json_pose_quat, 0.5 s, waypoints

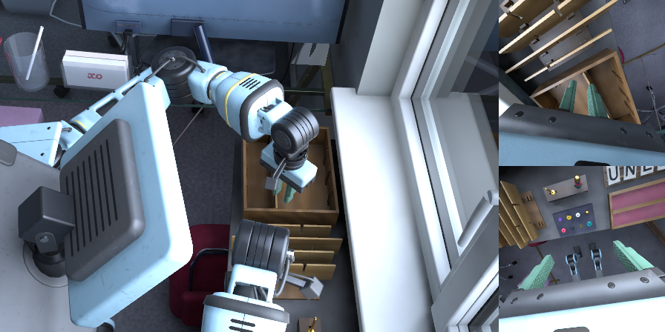R 494 -63 259, 0 0 -100, 0 -100 0, 110. L 579 290 108, 0 1 -100, -75 66 0, 21. Base. Camera 422 -515 1228, 6 61 -79, 100 -1 7
{"right": {"position": [0.494, -0.063, 0.259], "rotation": [0.000, 1.000, 0.000, 0.001], "gripper": 0.110}, "left": {"position": [0.579, 0.290, 0.108], "rotation": [0.003, -0.412, 0.911, 0.003], "gripper": 0.021}, "base": [0.000, 0.000, 0.000]}

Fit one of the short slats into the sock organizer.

{"right": {"position": [0.495, -0.063, 0.259], "rotation": [0.001, 1.000, 0.000, 0.003]}, "left": {"position": [0.589, 0.178, 0.103], "rotation": [0.005, -0.030, 0.999, 0.009]}, "base": [-0.001, 0.000, 0.000]}
